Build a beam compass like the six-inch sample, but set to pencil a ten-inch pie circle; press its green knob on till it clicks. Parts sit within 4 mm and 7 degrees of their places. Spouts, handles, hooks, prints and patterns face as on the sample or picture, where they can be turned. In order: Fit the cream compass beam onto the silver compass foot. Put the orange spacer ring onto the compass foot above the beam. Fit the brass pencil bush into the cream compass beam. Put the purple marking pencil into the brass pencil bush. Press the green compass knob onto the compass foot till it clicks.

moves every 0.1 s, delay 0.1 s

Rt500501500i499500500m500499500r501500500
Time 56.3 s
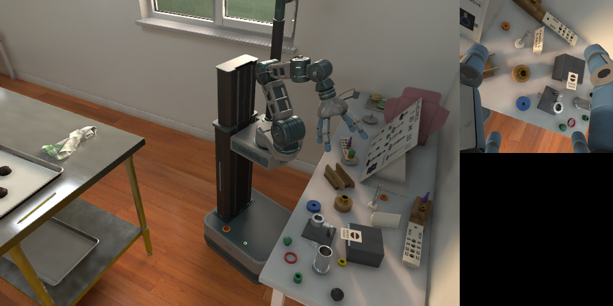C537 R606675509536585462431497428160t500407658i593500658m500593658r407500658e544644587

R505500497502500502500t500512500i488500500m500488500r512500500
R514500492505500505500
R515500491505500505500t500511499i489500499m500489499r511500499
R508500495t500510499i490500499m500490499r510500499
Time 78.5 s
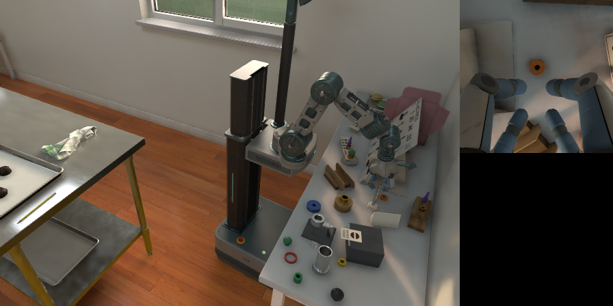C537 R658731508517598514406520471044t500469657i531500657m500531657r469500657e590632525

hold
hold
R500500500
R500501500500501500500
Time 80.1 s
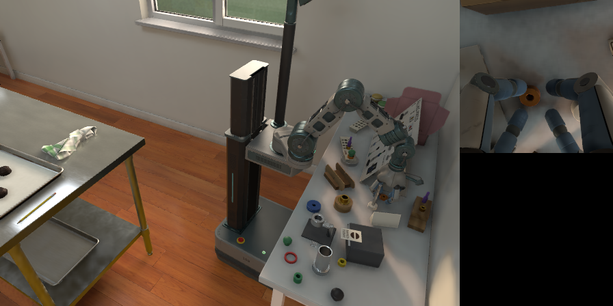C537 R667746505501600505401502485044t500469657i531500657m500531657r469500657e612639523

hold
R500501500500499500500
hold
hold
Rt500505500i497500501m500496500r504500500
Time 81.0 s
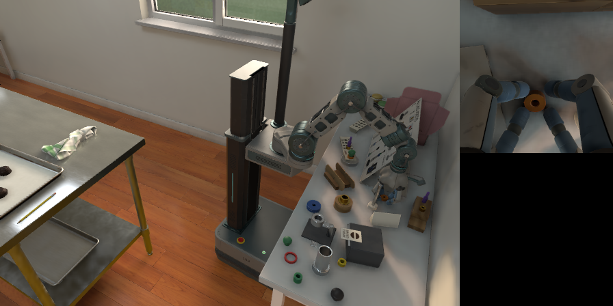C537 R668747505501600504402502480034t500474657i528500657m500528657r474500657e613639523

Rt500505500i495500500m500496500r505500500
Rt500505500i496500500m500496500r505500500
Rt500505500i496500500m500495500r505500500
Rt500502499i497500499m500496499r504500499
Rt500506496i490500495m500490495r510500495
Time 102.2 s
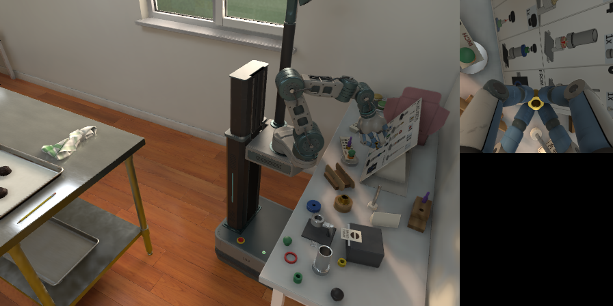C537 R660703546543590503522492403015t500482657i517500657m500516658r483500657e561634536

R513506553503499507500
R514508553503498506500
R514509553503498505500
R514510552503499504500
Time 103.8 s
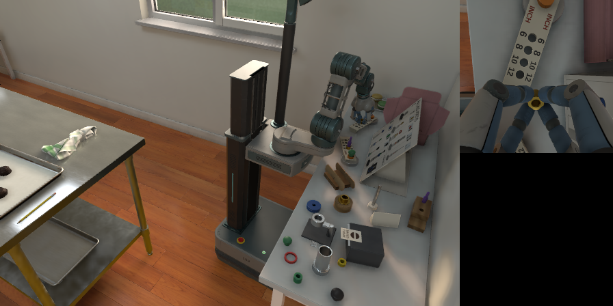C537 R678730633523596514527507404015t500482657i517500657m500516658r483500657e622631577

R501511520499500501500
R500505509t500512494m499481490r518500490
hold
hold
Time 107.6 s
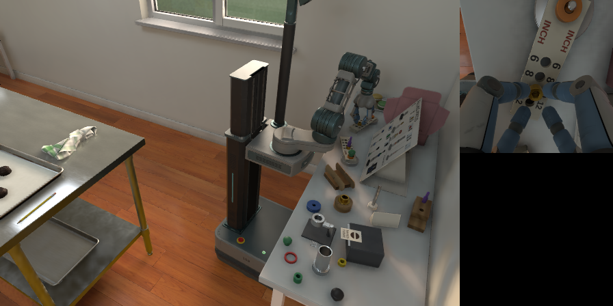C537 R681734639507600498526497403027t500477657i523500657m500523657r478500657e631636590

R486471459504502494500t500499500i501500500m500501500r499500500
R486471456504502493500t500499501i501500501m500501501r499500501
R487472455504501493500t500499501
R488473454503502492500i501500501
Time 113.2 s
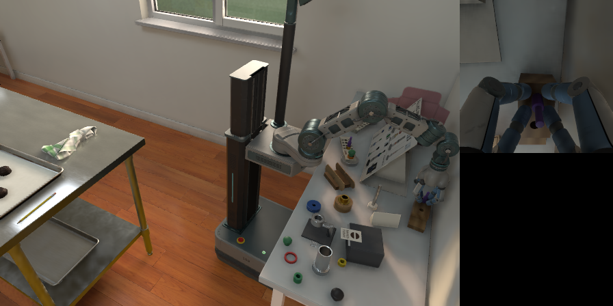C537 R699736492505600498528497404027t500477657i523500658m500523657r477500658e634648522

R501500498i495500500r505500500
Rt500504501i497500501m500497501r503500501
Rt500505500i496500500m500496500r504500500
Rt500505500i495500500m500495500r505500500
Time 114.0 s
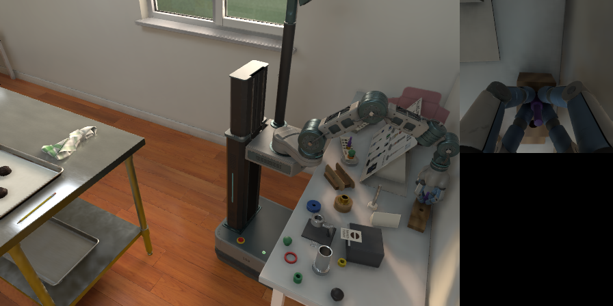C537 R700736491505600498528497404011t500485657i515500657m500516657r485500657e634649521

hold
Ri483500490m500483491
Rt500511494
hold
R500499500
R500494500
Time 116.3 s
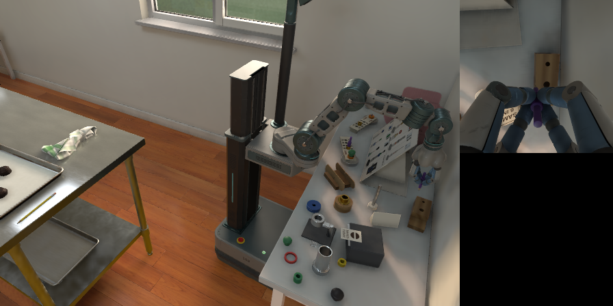C537 R682705491518598499523495403010t500486657i515500657m500515657r485500657e603633526

R463472524494501484500
R465476528494501484500
R468480535495500487500
R470483540497500490500
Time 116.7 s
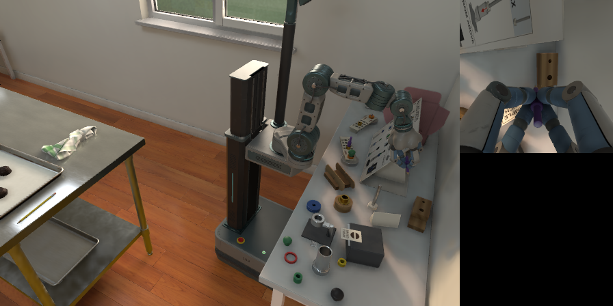C537 R667693501541591490518481404010t500486657i515500657m500515657r485500657e572629540

R475487544500499495500
R481491548502498499500
R488495551504498501500
R492498553505498501500e487512483
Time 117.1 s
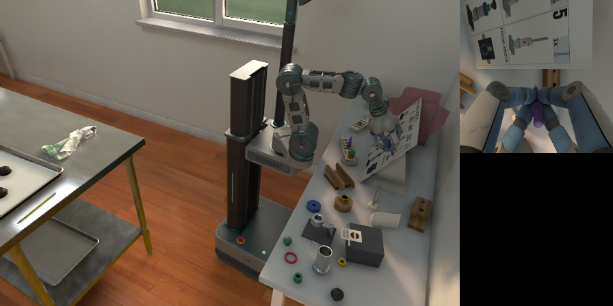C537 R658688521548587490518479404010t500486657i515500657m500515657r485500657e556634543

R496500553505498502500
R499503553504498502500
R504506554504498501500
R505508554504499501500
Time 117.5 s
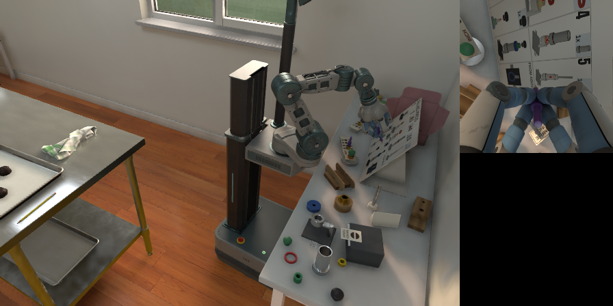C537 R657689544547588497521485403010t500486657i515500657m500515657r485500657e559640529

R506509552504499501500
R508511552503498500500
R509512551503498500500
R509513550503498500500
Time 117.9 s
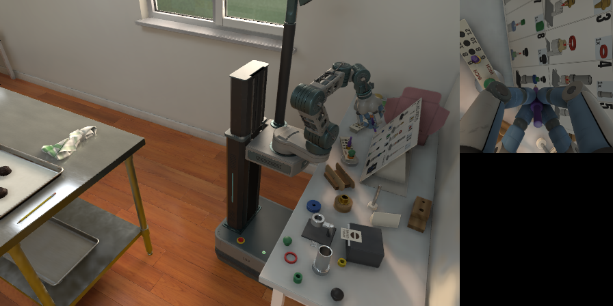C537 R660693566547588503524491403010t500486657i515500657m500515657r485500657e580640521

R510514550504499501500
R511516550504498502500
R512517549502498505500
R513517549501499509500
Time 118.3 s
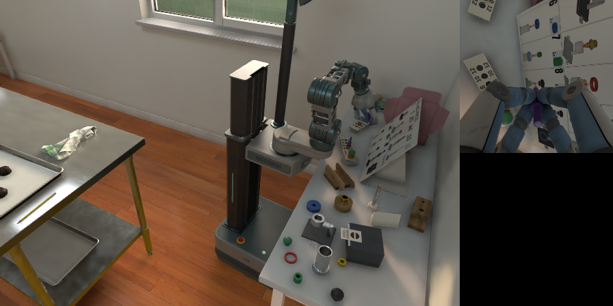C537 R665700588544589508526496403010t500486657i515500657m500515657r485500657e591635534

R514518548500499512500
R516519547499499514500
R517519546499499514500
R519520546499500513500
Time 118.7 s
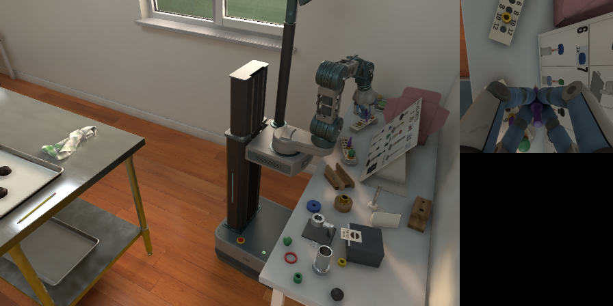C537 R670707606530595507527499404010t500486657i515500657m500515657r485500657e601630552

R519521545498500512500
R520521545497500512500
R521521542497500510500
R520520537497500509500
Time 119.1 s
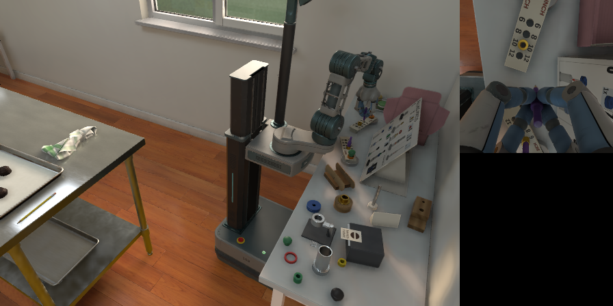C537 R679717628509600503527500404010t500486657i515500657m500515657r485500657e625631582

R514515527498500506500
R509510517499500504500
R504504507
R502501502
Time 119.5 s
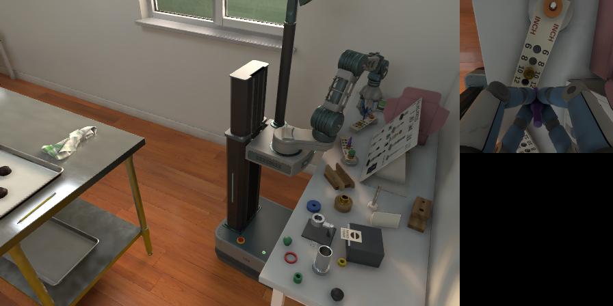C537 R684723638499600499527499404010t500486657i515500657m500515657r485500657e634636592

hold
hold
hold
R498501506500500498500
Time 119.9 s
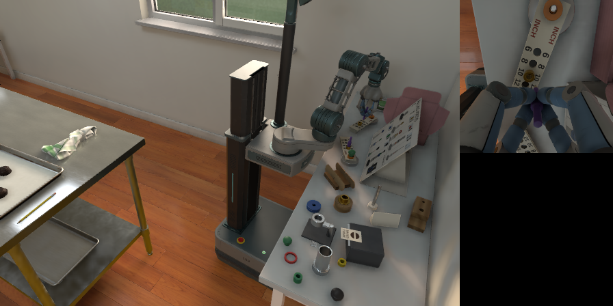C537 R684723639500600500527500404010t500486657i515500657m500515657r485500657e634636592

R496503511499500497500
R495506512
R497510508499500499500
R499512503
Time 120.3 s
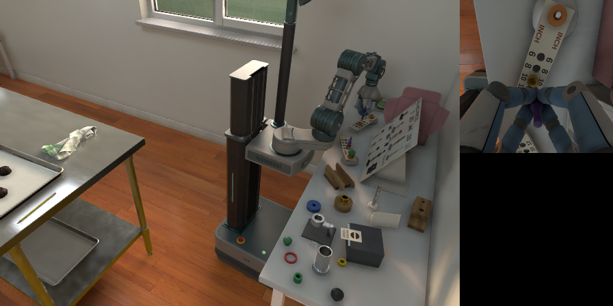C537 R683725643502600499527498404010t500486657i515500657m500515657r485500657e633636596

R499512501
R500514500
R500516499
R500516500e504506500
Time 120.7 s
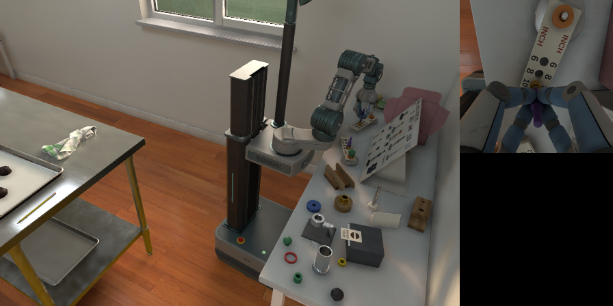C537 R683731643503600498527497404010t500486657i515500657m500515657r485500657e635637597

R500514500
R500508500
Rt500510495i483500491r519500489
hold
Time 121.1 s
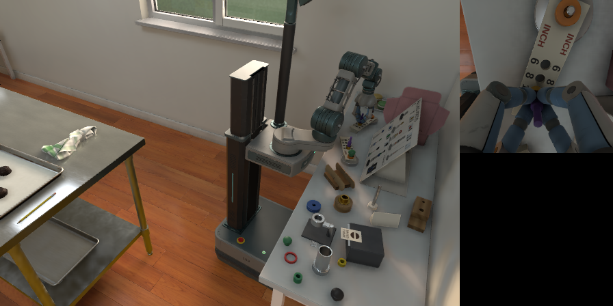C537 R683736643503600498526497404010t500486657i515500657m500515657r485500657e636639597

hold
Rt500508496i487500493m500487493r514500492
Rt500503499i496500498m500496498r505500498
Rt500499500i501500500m500501500r499500500
Rt500497500i503500500m500503500r497500500
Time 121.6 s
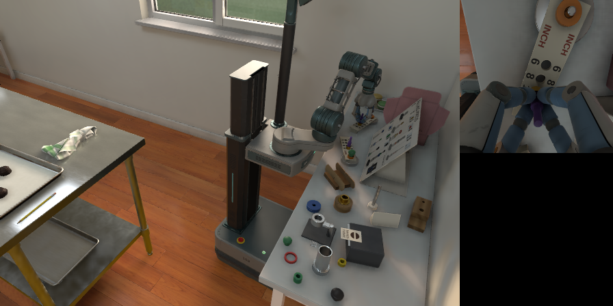C537 R683736643503600498527497404011t500485657i515500657m500516657r485500657e636639597

Rt500495500i505500500m500505500r495500500
Rt500494500i506500500m500506500r494500500
Ri504500500m500504500
hold
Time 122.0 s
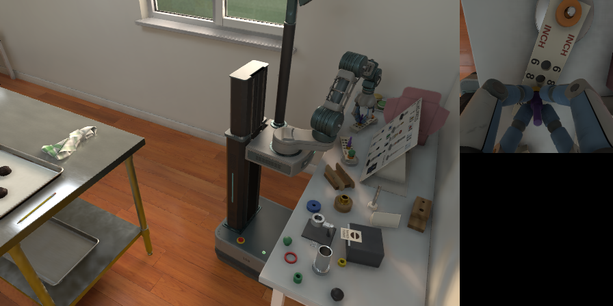C537 R683736643503600498527498404023t500479657i521500657m500521657r479500657e636639597

R500499499r499500500
R500492499
R500483500
R500475500
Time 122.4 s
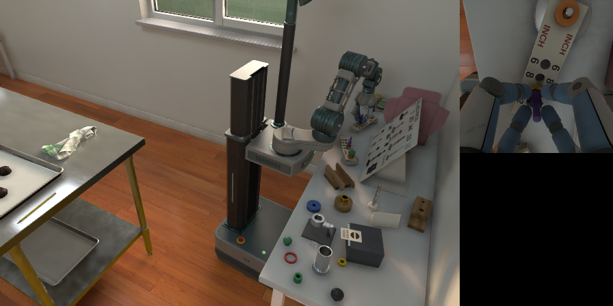C537 R683733643503600498527498404025t500478657i522500657m500522657r478500657e636639597

R499472498t500494500i507500500m500506500r494500500
R495474490501501498500t500490500i510500500m500510500r490500500
R489478479502502497500
R482481465503504495500
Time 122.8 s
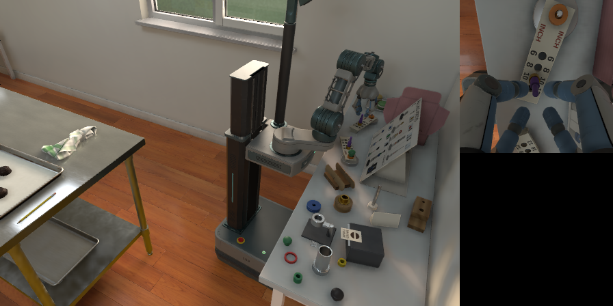C537 R681721639506600500525499403042t500469657i530500657m500530657r470500658e629634590

R478482455503505494500
R475483451504505492500i501500500
R475484450504505490500
R477486449504505489500
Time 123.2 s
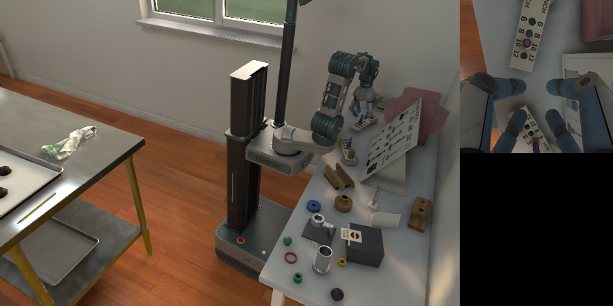C537 R671714619518598505518502402045t500468657i532500657m500532657r468500658e611629566

R478487448503505490500
R480489447501506494500
R481490447498506499500
R482491448495507504500
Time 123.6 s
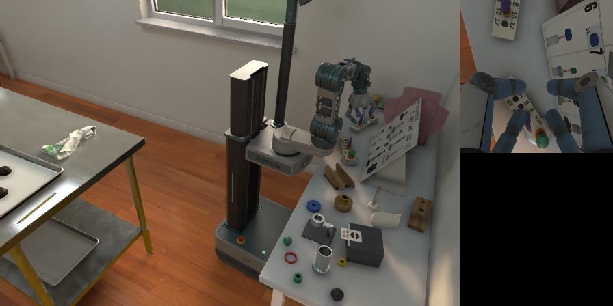C537 R663709599529595506511503401045t500468657i532500657m500532657r468500658e598631547

R482492448493507508500
R482493448493507509500
R481494448493508508500
R480495448493508506500e483501484
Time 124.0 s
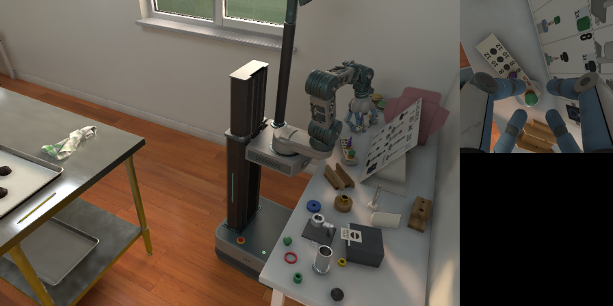C537 R653706574519598495500495400045t500468657i532500657m500532657r468500658e585635534

R478496449493507505500e483500482
R476498449494507503500
R475499449494507502500
R474500450493507502500
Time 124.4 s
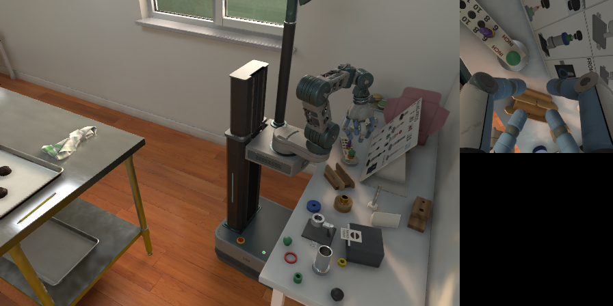C537 R644705555514598487491488401045t500468657i532500657m500532657r468500658e578636528

R473501451494507503500
R472502452495508505500
R470502452496508506500
R469503453497507506500
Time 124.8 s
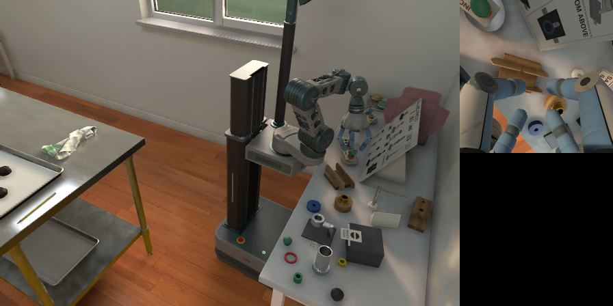C537 R630706531507597478480480404045t500468657i532500657m500532657r468500658e563637524

R468504454499507506500
R467505455501508506500
R466506455502507505500
R465507456502507504500
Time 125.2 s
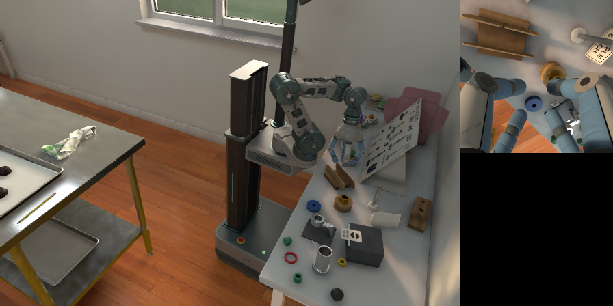C537 R617708514497598479473479406045t500468657i532500657m500532657r468500658e553636533

R464508457502507502500
R463508458502507501500
R462508458501506499500e500493516
R461509460498506498500e498494511
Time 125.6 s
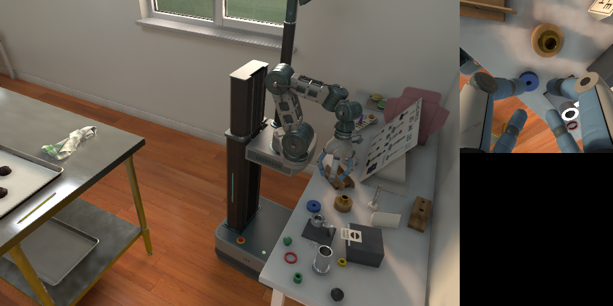C537 R599712494493598484463482409045t500468657i532500657m500532657r468500658e550632549

R460510461495506497500e497496509
R460511463492506497500
R459512464491506497500
R458513465489506498500
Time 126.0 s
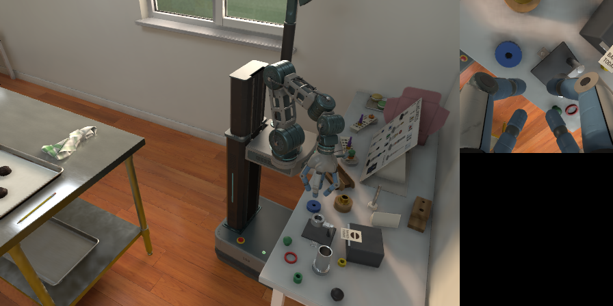C537 R581716478495597476454476414045t500468657i532500657m500532657r468500658e550631552

R458514465488506498500
R458515466489506498500
R458516467491506498500
R460516469496505498500
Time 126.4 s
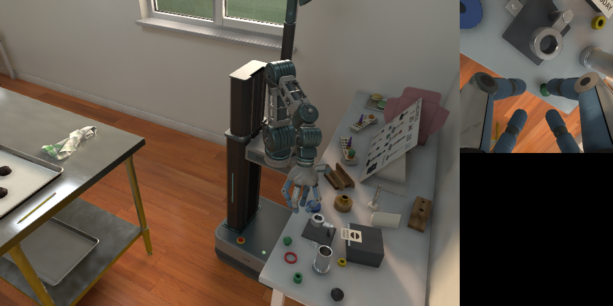C537 R562723463495593463446466423045t500468657i532500657m500532657r468500658e550629549

R463515472500505497500
R472512478502504497500
R481508486502503498500
R492503493
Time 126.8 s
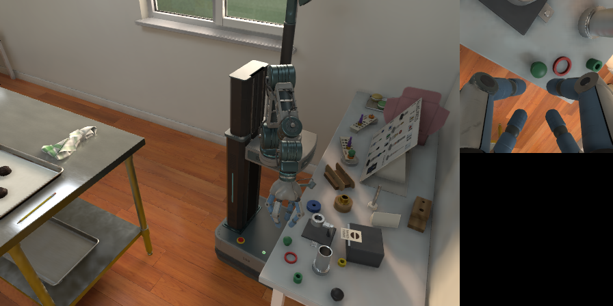C537 R549728454496594466440471425045t500468657i532500657m500532657r468500658e549629537

hold
R501500500
hold
hold
